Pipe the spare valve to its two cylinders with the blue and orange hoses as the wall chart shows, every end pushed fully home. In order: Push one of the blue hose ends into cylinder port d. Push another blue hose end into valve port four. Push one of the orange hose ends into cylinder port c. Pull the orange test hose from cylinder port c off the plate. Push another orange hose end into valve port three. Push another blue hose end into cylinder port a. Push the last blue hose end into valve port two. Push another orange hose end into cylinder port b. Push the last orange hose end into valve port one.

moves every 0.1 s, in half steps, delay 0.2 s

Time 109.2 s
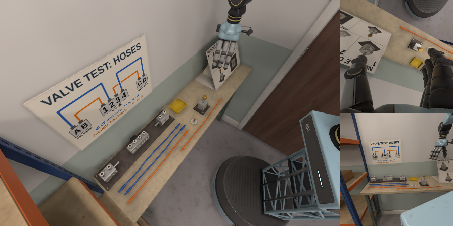C555 R571627439500600500472500404152t500408676i530590678m500590678r470590678e639494370

hold
Ri500503499r500503499
Ri500513494r500513494
Ri500520490r500520490
Ri500528482r500528482
Ri500522485r500522485
Ri500515489r500515489
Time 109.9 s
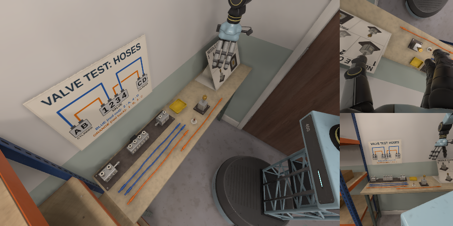C555 R571627439500600500472500404152t500408676i530605671m500590678r470605671e639494370

Ri500507494r500507494
hold
hold
R491502494501504504500t500504500m500497500
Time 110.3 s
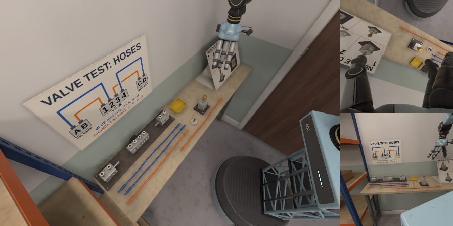C555 R571627439500600500472500404152t500407676i530623659m500590678r470623659e639494370

R475504483503510510500t500507500m500493500
R457506472506516515500t500510500m500490500
R443506463508520521500t500511500m500490500
R436508457507524527500t500510499m500490499
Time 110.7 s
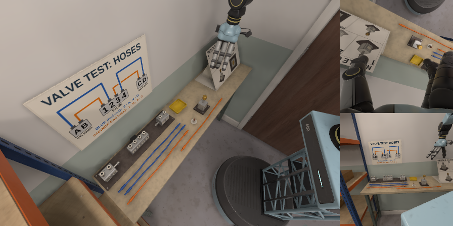C555 R568628437496600501467500405149t500413676i530621660m500585679r470621660e639493369

R437508455507528530500t500508499m500490499
R437508452506528528500t500506499m500489499
R437508452506528528500t500506500m500489500
R438506453504528529500t500507500m500489500
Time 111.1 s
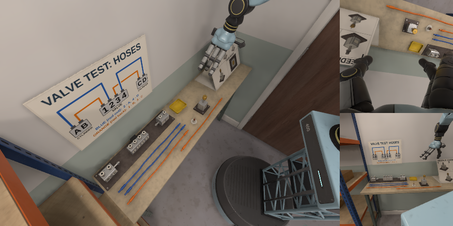C555 R555630428479597508451497413124t500424676i530621660m500571678r470621660e638490364

R444504454504530529500t500508500m500489500
R448504454501530529500t500508500m500489500
R450504452500530527500t500509500m500489500
R452500456497530527500t500509500m500488498
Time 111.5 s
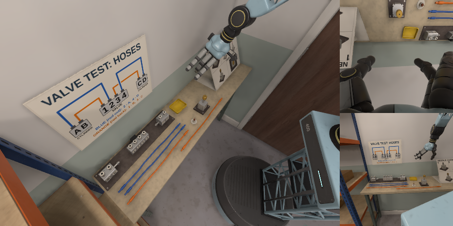C555 R543631419464592517436489424103t500431676i530621660m500558678r470621660e636488358

R455500456497530527500t500509500m500488493
R461500457495530526500t500509500m500488488
R462498458495528526500t500509500m500489485
R464496462492528526500t500509500m500490489
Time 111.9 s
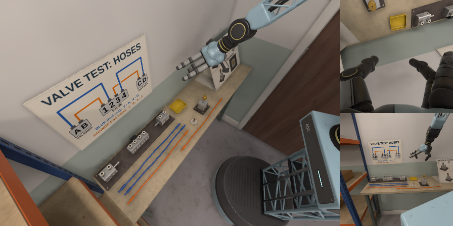C555 R533631410452584524424474440079t500441676i530621660m500543673r470621660e632487353

R467498462491530524500t500509496m500490494
R468498464489530523500t500510491m500490498
R468498466489530523500t500511486m500494499
R469496471489530523500t500511485m500495500
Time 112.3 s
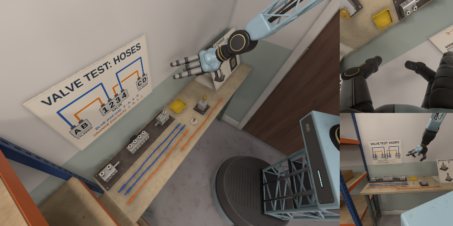C555 R525630402444577530419457459055t500451674i530621660m500530660r470621660e630486351

R470498473488530521500t500511489m500497500
R470498473488530521500t500509494e482508503
R469498475485532521500t500507499
R472500479485532521500t500506501m500499500
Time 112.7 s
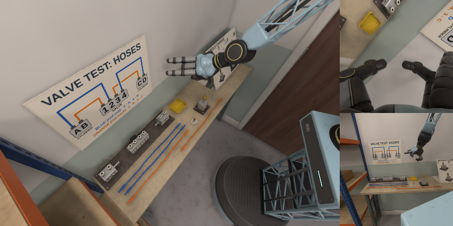C555 R519630396440571537420443481035t500466658i530621660m500524660r470621660e626487349

R472500479484530519500t500506501
R476502478486530518500t500503500m500498499
R477502479486532518500t500504498i500501499m500493497r500501499
R479502478484532519500t500502500i500504496m500500501r500504496
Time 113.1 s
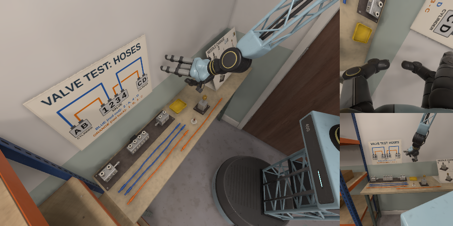C555 R513630392439567542428431506026t500473658i530621660m500523660r470621660e622489350

R479504478483530517500t500502499i500503497m500498499r500503497
R483506477483530517500t500501501i500505496m500504502r500505496
R485506476483530517500i500503497r500503497e479512508
R485508473483532517500i500505496r500505496e479512508
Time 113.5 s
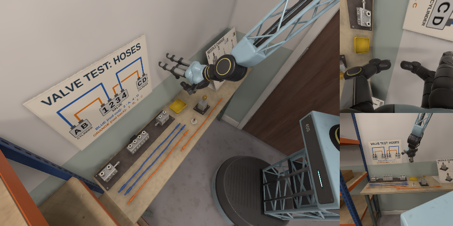C555 R509630388441565547439425526022t500475657i530620661m500520659r470620661e617490350

R488508474483532517500m500501500
R489512471485530516500
R487510472485530516500
R486512471482530516500
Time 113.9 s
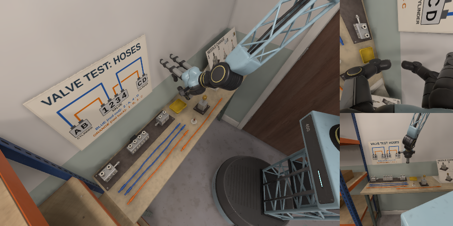C555 R506632382445564553459424550024t500475658i530624657m500522660r470624657e613493351

R485512469480530517500
R485514469482530516500
R485514469482530516500
R482516466480530517500
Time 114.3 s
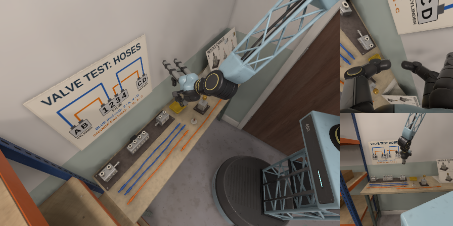C555 R503634376449565556481428567024t500475658i530625657m500522660r470625657e608496351

R480516465480530517500e473522510
R478518464479530515500e471524511
R476518463479528515500
R474518462479528515500
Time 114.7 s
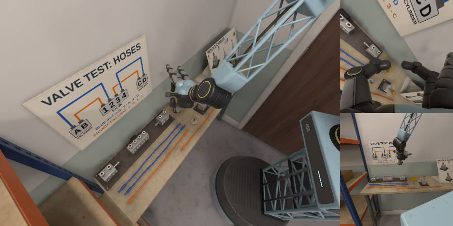C555 R501637371453567557502436577024t500475658i530625657m500522660r470625657e602499352

R473518460479528515500
R472518459477528517500
R471520457476528515500
R468520454476526515500
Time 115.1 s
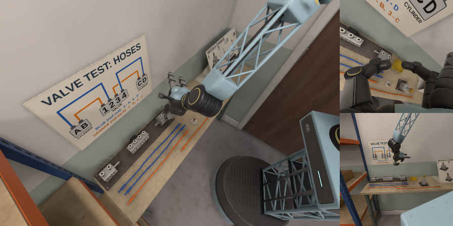C555 R495641362457571555527452583024t500475658i530625657m500522660r470625657e596504353

R466520453476526515500
R466520450476526518500e470528507
R465518449476526518500e470530510
R463518446475526516500
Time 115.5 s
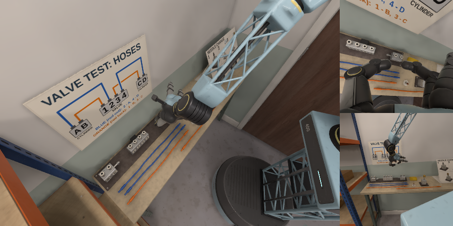C555 R488646352460576551548470583024t500475658i530625657m500522660r470625657e590509354

R459518444475524516500
R458518439473524517500
R458518439473524517500
R456518440473524517500
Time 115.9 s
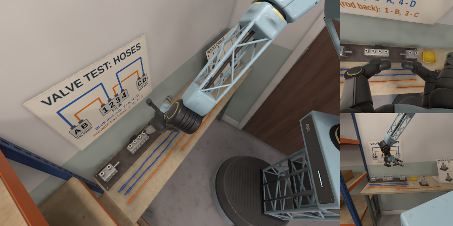C555 R481649341459580544565491575024t500475658i530625657m500522660r470625657e583515355

R454516437473522517500
R451514434471520519500
R450512435471520519500e472536503
R450514435470520517500
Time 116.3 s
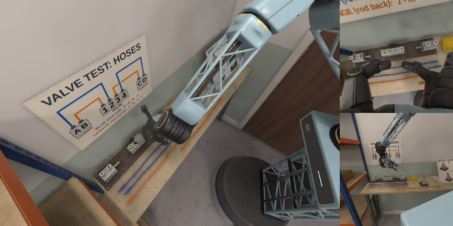C555 R473653329457583537576510564024t500475658i530625657m500522660r470625657e577522354

R446514433470520517500
R446512433470518520500
R445512431470518520500
R443512433470518520500
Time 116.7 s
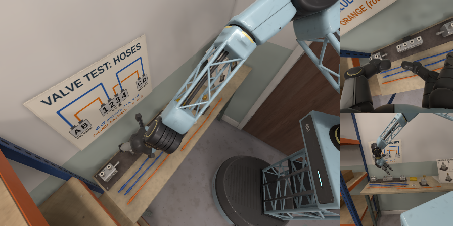C555 R461656314452584525582534545024t500475658i530625657m500522660r470625657e570529354

R440516432469518518500
R437520432469518518500
R436526430470518520500e461562491
R433536430471516519500
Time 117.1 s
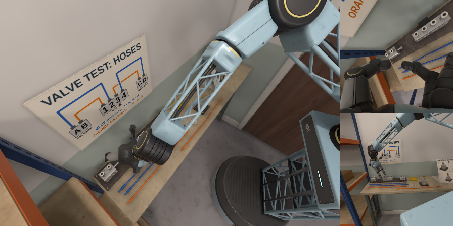C555 R449658300444582514582552525024t500475658i530625657m500522660r470625657e564537351

R431546434471514519500
R438554446477512517500
R449558461484508512500
R462552476492504509500
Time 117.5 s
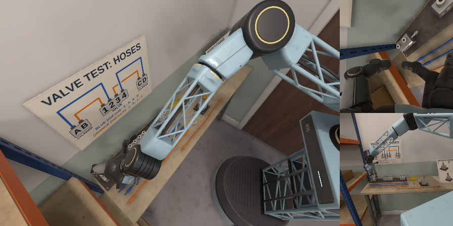C555 R435666286436577505577563503024t500475658i530625657m500522660r470625657e555551348

R475544489
R488528497
hold
R500502500
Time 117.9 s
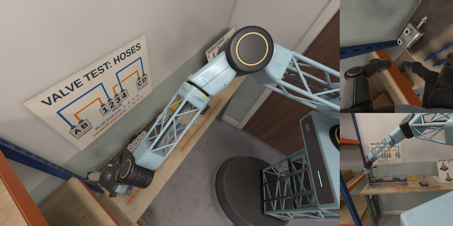C555 R428676281433575503575567497024t500475658i530625657m500522660r470625657e549564344

hold
R500500500
R499500498
R496508495
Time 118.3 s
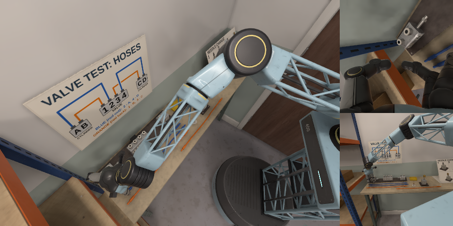C555 R428677281433574503574567497024t500475658i530625657m500522660r470625657e549565344

R493518490
R492524489
R493526490
R496526495
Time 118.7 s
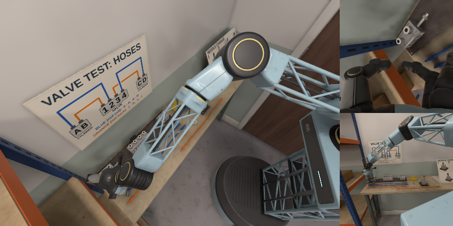C555 R427679280433574503574567497024t500475658i530625657m500522660r470625657e548567343

R497526500
R498520501
R502516499
R508510494
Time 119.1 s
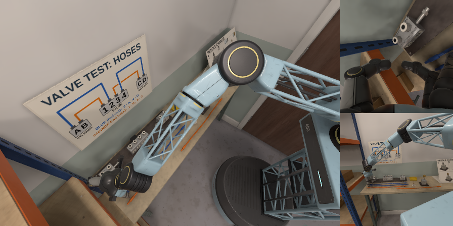C555 R426684279433574503574567497024t500475658i530625657m500522660r470625657e546571341

R514504489
R518500487
R518500487
R515500487
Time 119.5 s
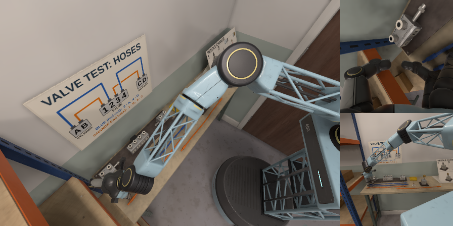C555 R427686277433574503574567497024t500475658i530625657m500522660r470625657e546572341

R513498491498500497500
R512490499497502490500
R510482507497506480500
R512486509496508468500
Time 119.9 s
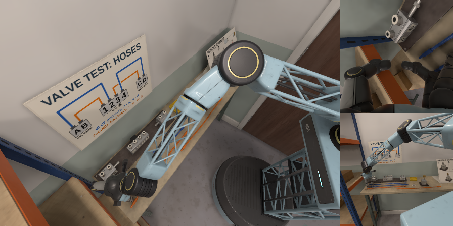C555 R430686275434575502575566497024t500475658i530625657m500522660r470625657e546571341

R515498507494508462500
R518510507495508459500
R520516507495508459500
R522518506495506459500
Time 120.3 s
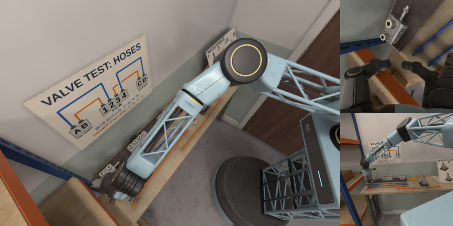C555 R433685277452588503587548491024t500475658i530625657m500522660r470625657e546569340

R520524507495506459500
R520526510496508461500
R519530509496508464500
R518530507495508466500
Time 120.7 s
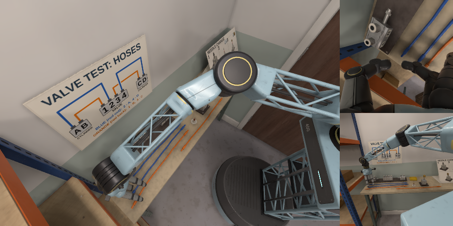C555 R438689279478597502596522485024t500475658i530625657m500522660r470625657e544578338

R515530507497506472500
R510530507497504480500
R507526502499502488500
R504516502500502493500
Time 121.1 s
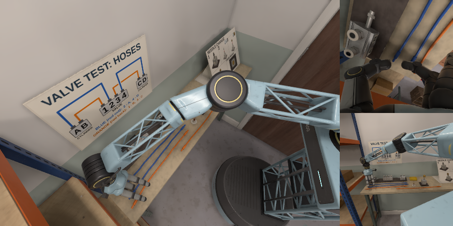C555 R442695281499600500598501480024t500475658i530625657m500522660r470625657e541590332

hold
hold
hold
R501502502
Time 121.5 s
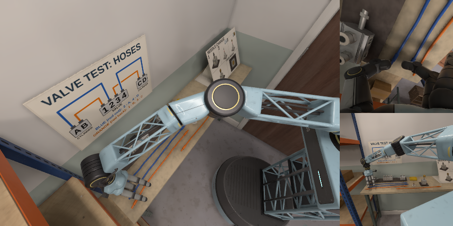C555 R443698281504600499598496479024t500475658i530625657m500522660r470625657e540595329

R500514503501498502500
R500528507
R499536506500498500500
R500534503
R500528500
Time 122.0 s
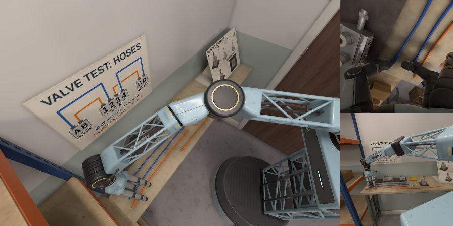C555 R443700281503600500598497480024t500475658i530625657m500522660r470625657e540596329

R501522502
R501512502
hold
hold
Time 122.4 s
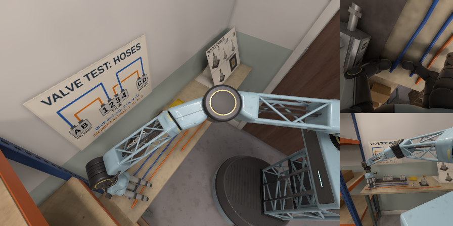C555 R443707282503600500598497481023t500476658i530625657m500522660r470625657e540600328

R500504503t500503500m500497500
R500502503t500505500m500495500
hold
Rm500495500
